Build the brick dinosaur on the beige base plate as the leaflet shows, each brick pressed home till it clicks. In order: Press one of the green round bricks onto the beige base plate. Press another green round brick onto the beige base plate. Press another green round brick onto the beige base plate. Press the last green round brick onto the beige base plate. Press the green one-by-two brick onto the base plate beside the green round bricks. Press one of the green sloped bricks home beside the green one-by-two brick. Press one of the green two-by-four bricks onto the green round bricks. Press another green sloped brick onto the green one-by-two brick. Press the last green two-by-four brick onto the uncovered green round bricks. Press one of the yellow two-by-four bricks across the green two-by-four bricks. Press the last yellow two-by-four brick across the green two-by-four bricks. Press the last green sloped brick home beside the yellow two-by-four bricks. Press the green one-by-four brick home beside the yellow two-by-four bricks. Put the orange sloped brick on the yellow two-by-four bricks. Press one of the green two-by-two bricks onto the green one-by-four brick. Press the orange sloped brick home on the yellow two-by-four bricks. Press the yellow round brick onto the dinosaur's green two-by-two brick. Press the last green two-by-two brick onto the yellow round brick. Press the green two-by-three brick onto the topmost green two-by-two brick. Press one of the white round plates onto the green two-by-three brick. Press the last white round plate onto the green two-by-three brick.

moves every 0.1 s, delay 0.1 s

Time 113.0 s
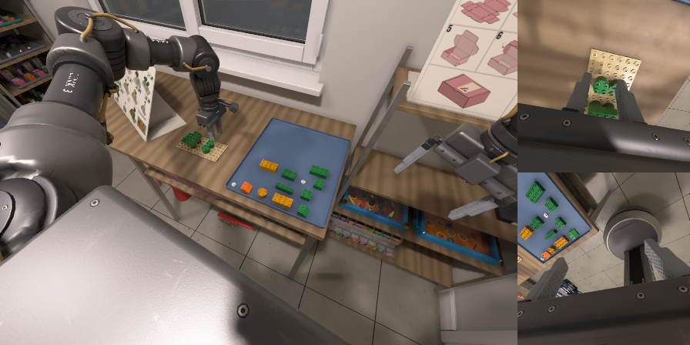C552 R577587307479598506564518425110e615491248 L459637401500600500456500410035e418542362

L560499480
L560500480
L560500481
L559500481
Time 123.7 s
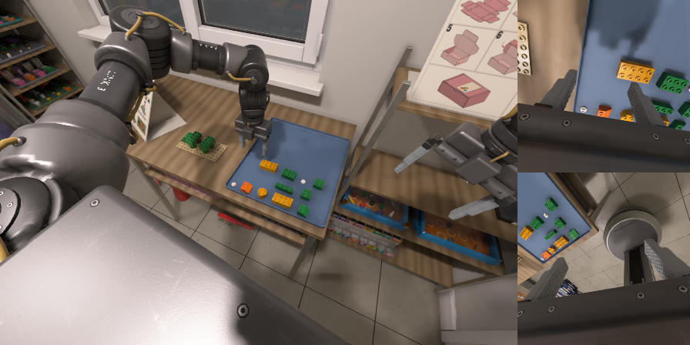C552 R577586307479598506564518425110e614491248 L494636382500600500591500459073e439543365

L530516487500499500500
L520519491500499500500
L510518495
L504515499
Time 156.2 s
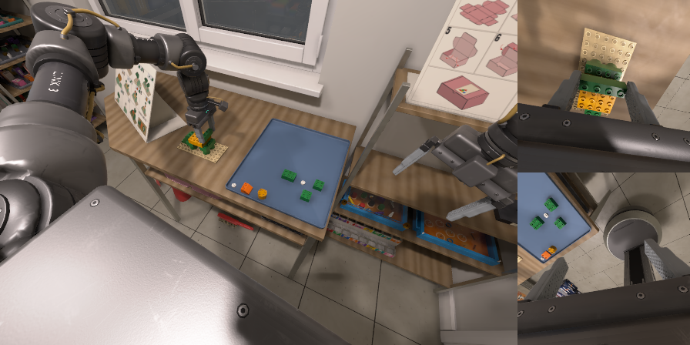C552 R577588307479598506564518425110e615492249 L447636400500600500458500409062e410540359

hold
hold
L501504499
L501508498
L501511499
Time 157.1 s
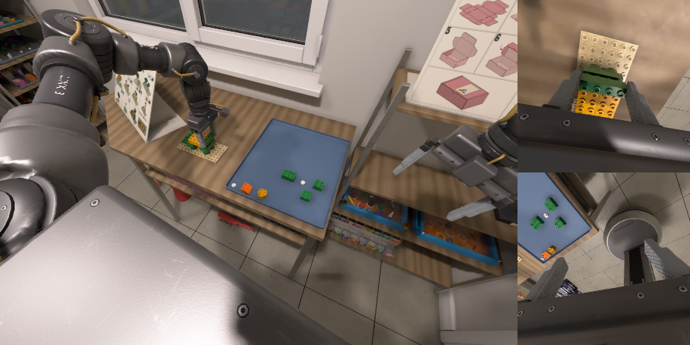C552 R577588307479598506564518425110e615492249 L448641400500600500457500410062e411543360

L500504500
L500505500
L500507500
L500508500
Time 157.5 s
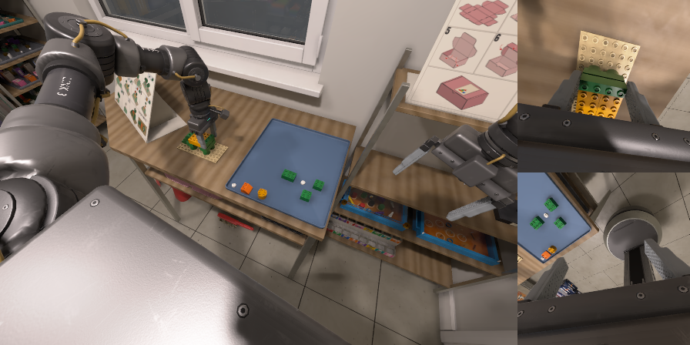C552 R577588307479598506564518425110e615492249 L448643400500600500457500410062e411544360

L499510500
L499509500499500500500
hold
hold
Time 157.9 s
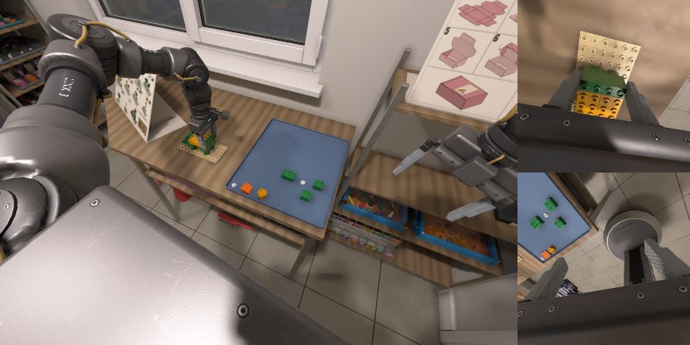C552 R577588307479598507564519425110e615492249 L448643401500600500457500410062e412545361

hold
L499504500
L499501500500500500510
L500500500
hold
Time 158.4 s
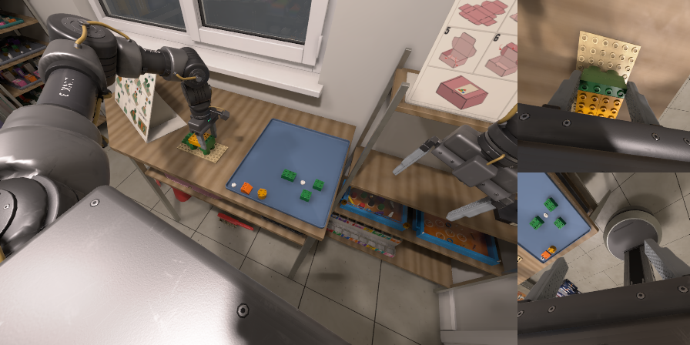C552 R577588307479598506564519425110e615492249 L447643400500600500457500410062e411545361

hold
L500497500
L500490500
L501483499
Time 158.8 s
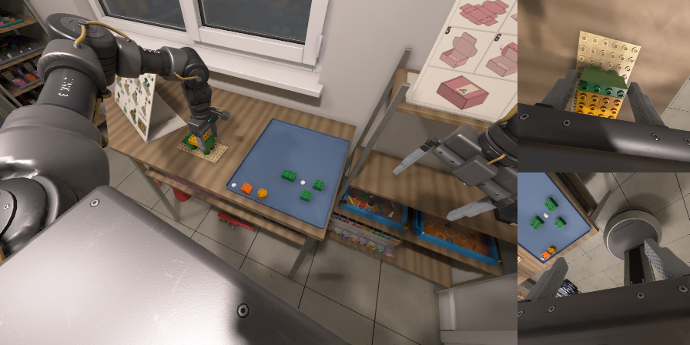C552 R577588307479598506564518425110e615492249 L448643400500600500457500410072e411544360

L508479489
L517479478
L526484466
L533491460499500500469
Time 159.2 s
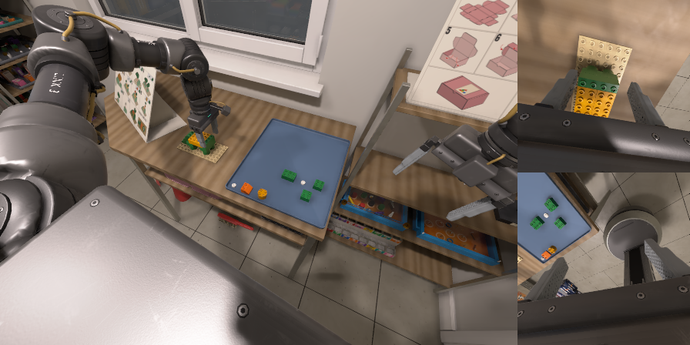C552 R577588307479598506564518425110e615492249 L451636396500600500457500410072e410541359

L534498456e510495503
L536501455
L535503455
L535504455
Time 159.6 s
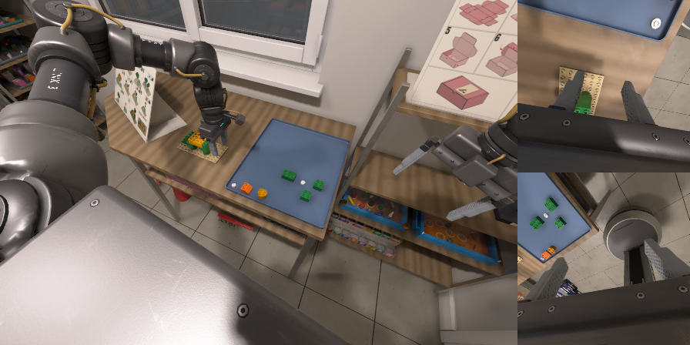C552 R577588307479598506564518425110e615492249 L463634380500600500457500410047e413538360

L534507456
L533510459
L529513464500501499500
L525515469e529506506
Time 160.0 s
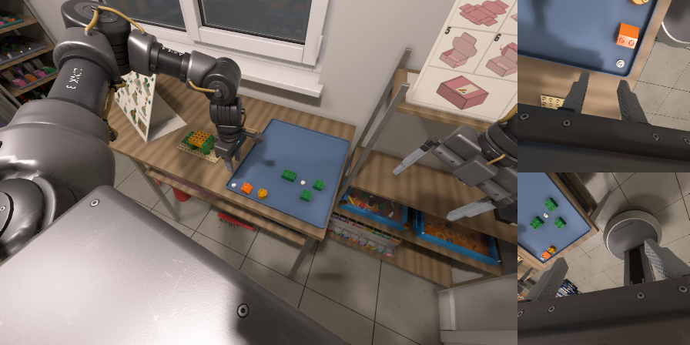C552 R577588307479598506564518425110e615492249 L477637363500600500457500410041e423540363

L517518477e525509504
L511519485e519511503
L505518493e509513502
L502514498e504510501
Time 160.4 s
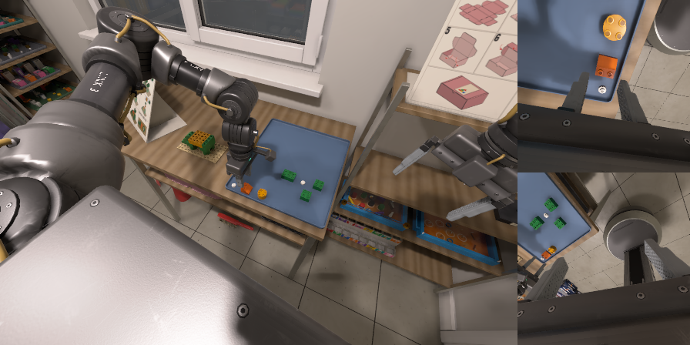C552 R577588307479598506564518425110e615492249 L484643354500600500456500410041e433544365

L500509500e502509500
hold
hold
L500500500500500500500
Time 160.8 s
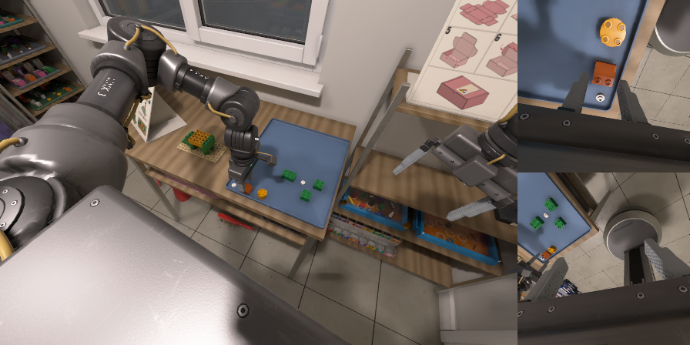C552 R577588307479598506564518425110e615492249 L485647353500600500457500410041e434547365

hold
L500502500
L500506500
L500509499
L500511500
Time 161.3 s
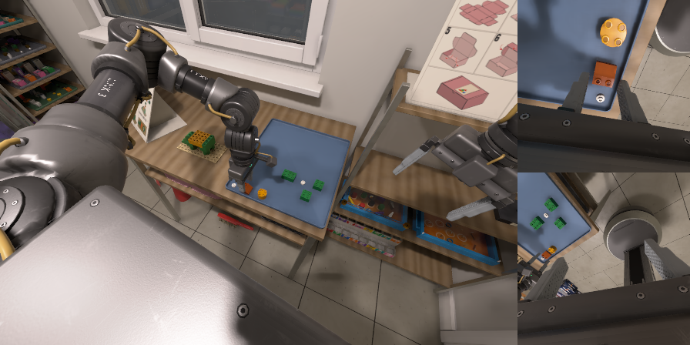C552 R577588307479598506564518425110e615492249 L485648353500600500457500410041e434548365

L500509500
L500506500
L500502500500500500460
hold
